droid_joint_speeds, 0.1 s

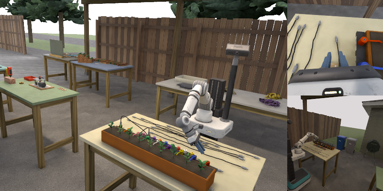R joints -12 51 70 45 70 66, 680 279 105, -18 64 -75, 96 27 0, 25. Torso joints 502. Base. Camera 1868 740 816, -74 -61 -29, -65 76 6

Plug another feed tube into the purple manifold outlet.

[-0.10, 0.15, 0.16, 0.54, -0.29, -0.21, 0.77, 0.000, 0.000, 0.000, 0.00]
